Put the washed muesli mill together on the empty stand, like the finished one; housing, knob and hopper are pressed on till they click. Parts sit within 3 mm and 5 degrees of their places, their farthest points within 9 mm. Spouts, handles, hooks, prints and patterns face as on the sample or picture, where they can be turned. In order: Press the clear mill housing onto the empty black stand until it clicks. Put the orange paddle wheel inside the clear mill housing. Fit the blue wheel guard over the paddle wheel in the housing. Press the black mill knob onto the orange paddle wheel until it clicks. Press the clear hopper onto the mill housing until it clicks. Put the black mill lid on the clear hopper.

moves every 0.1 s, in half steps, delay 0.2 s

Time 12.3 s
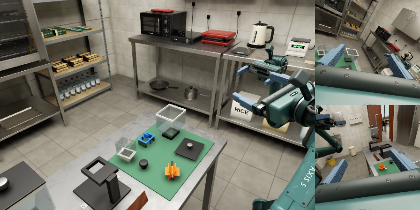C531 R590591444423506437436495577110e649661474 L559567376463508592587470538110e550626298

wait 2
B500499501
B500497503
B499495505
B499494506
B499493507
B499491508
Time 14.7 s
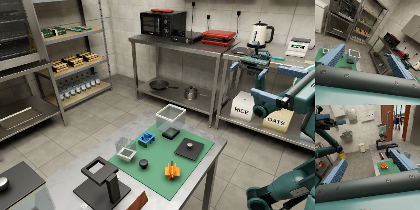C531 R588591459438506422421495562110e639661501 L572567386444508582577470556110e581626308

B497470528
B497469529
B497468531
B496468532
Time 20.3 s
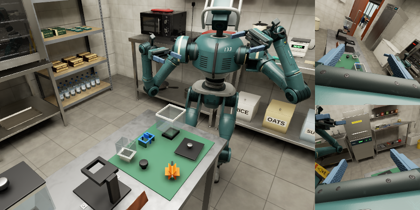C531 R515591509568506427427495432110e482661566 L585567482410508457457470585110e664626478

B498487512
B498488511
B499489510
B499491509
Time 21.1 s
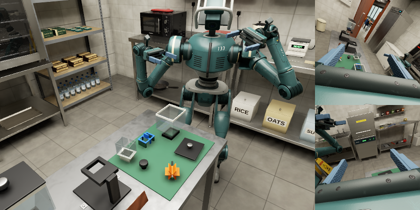C531 R511591508573506432432495427110e474661563 L582567486413508451451470582110e661626487

B500498502
hold
hold
hold
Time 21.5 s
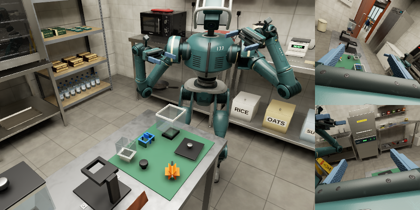C531 R510591508573506432433495426110e473661562 L582567487414508450450470581110e661626488

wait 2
B499499502
B497496505
B496494508
B495492510
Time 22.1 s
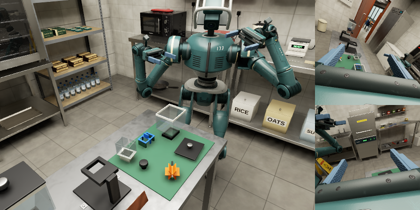C531 R510591508574506433433495426110e472661562 L582567487414508450450470581110e661626489

B493490513
B491487516
B490485519
B488483522
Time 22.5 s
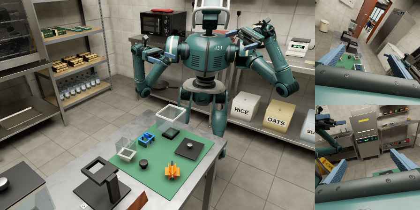C531 R510591509576506435436495424110e470661562 L582567490416508447447470579110e661626497

B487481524
B486479527
B485478529
B484476531
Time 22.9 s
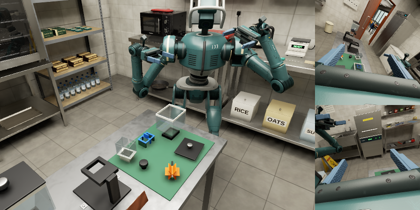C531 R509591511580506441441495419110e465661561 L582567498419508441442470576110e660626510

B482474534
B481472536
B480470538
B480469540
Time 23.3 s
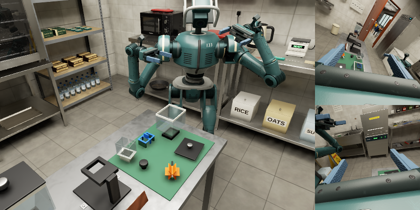C531 R506591515587506450451495413110e458661560 L581567510427508432434470568110e657626529

B479467542
B478466543
B477465545
B476464546
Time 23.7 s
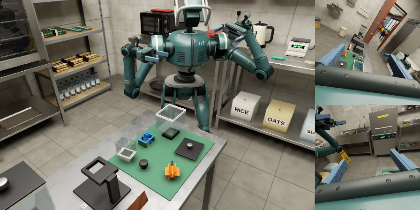C531 R504591518592506460461495408110e449661557 L579567522435508425426470561110e651626552

B475463547
B475462549
B475461550
B475460550
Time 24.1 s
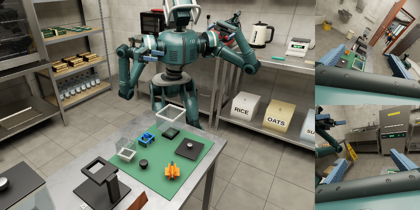C531 R500591522596506474474495404110e440661553 L573567537446508416418470549110e641626578

B474459551
B473459552
B473459552
B474459552
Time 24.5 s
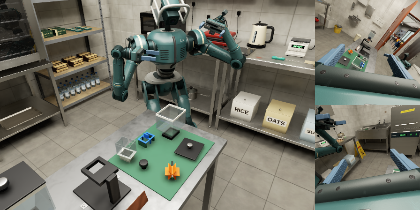C531 R495591526599506489490495401110e431661546 L565567551460508409412470536110e626626603

B474459552
B474459552
B474460552
B474460551
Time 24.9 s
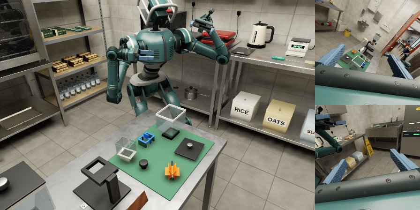C531 R490591528600506506506495400110e424661539 L555567565475508403407470521110e606626625

B474460550
B475461549
B475462549
B476463548
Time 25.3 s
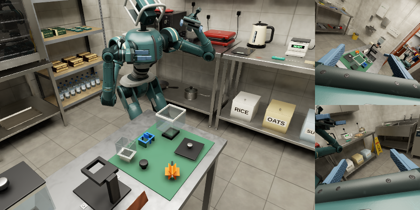C531 R484591530598506521521495402110e417661530 L543567577491508401405470506110e584626644

B476464546
B477465544
B478466543
B479467542
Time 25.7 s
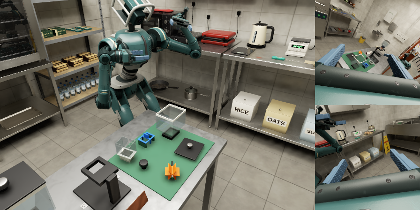C531 R479591531593506535535495407110e413661521 L530567586505508400405470492110e561626658

B479469540
B480471538
B481472536
B483473534
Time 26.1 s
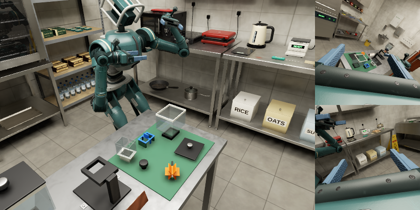C531 R474591531588506547547495412110e410661513 L518567592518508402407470480110e540626668

B484475531
B485478529
B486480527
B487482524
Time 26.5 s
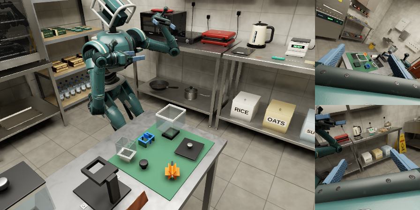C531 R470591531583506555556495417110e408661507 L507567595528508404409470471110e523626673

B488483521
B490485518
B492488516
B493490513
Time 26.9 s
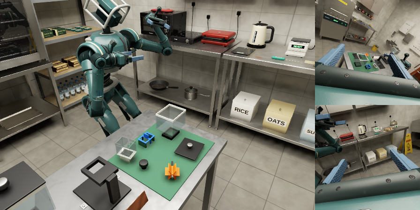C531 R467591530579506561562495421110e407661502 L500567598535508407412470465110e510626676

B494492510
B496494508
B498497505
hold
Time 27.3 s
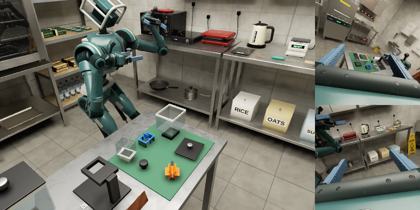C531 R466591530576506564564495424110e407661500 L496567598538508408413470461110e504626677

hold
hold
hold
R501486487501506503492
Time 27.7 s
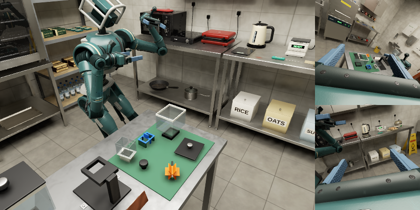C531 R466591530576506565565495424110e407661500 L496567599539508408413470461110e504626677

R503470471505514504500
R509452441509530510500
R515442413513546516500
R515460396516558520500e472440443
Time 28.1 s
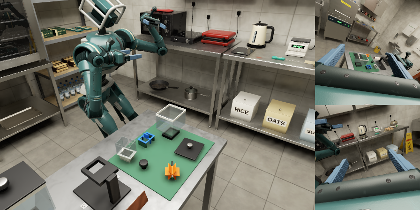C531 R467585523583508555555500417102e407655493 L496567599539508408413470461110e504626677

R516488388518564520500e463460463
R516516390519564521500e459478479
R512538399519564521500e459490489
R507552410518566520500e462494493
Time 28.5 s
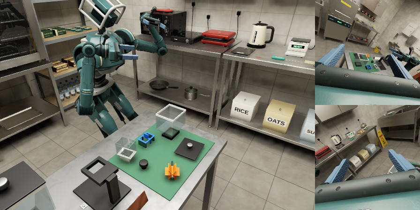C531 R471581499597517515511518402102e399644483 L496567599539508408413470461110e504626677

R503562419517566522500e466492492
R500568426519564523500e473486491
R499568430519564523500e482478486
R496570436517564522500e477458477
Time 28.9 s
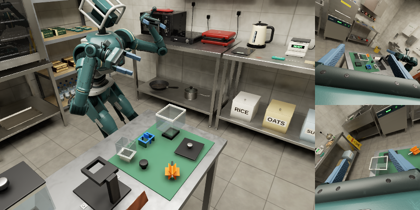C531 R472594481590534471461529413102e392642482 L496567599539508408413470461110e504626677

R496572442517564522500e464430466
R492574447519566521500e474412463
R487574447519564521500e501426472
R487576453518560520500e524456484
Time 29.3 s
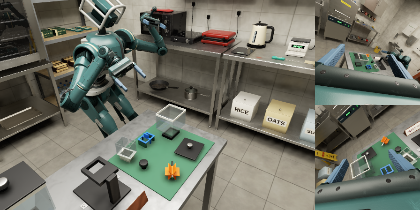C531 R471610467560553440420529447102e386629475 L496567599539508408413470461110e504626677

R488574460516556520500e538478492
R488570467515550517500e538490496
R490568472513544516500e532486496
R489570474513544516500e523468492
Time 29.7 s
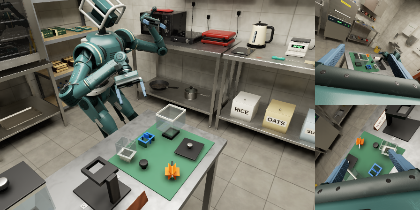C531 R468626458522567429403521490102e393622473 L496567599539508408413470461110e504626677

R486574472515546517500e523460492
R481588468515548517500e528474496
R481596468513546516500e530494502
R484576476511534511500e523502503
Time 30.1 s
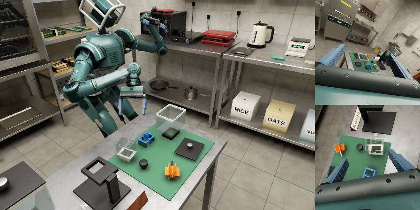C531 R465643451488575435404507526102e399616472 L496567599539508408413470461110e504626677

R490548487507520505500e513496501
R495524496503508503500
hold
hold
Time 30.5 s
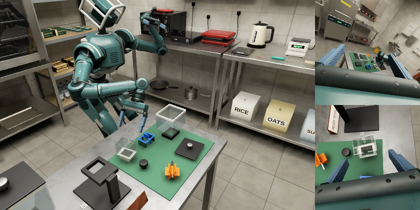C531 R463655447472577443410500544102e403615472 L496567599539508408413470461110e504626677

hold
R503504493
R506508485
R501518481
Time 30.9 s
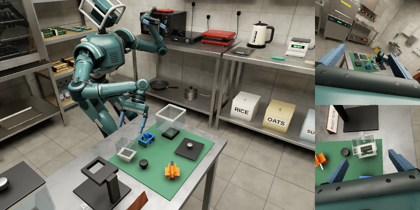C531 R463655447472577443410500543102e403616472 L496567599539508408413470461110e504626677

R496526479501500498500
R489534474
R485540468
R484544465
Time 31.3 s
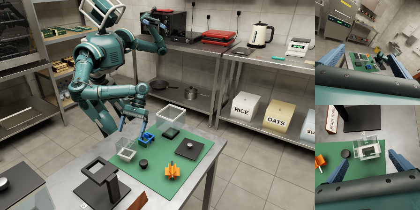C531 R462661442473578444410500543102e402617472 L496567599539508408413470461110e504626677

R483544467
R486540470
R487538473500498500486
R490532478
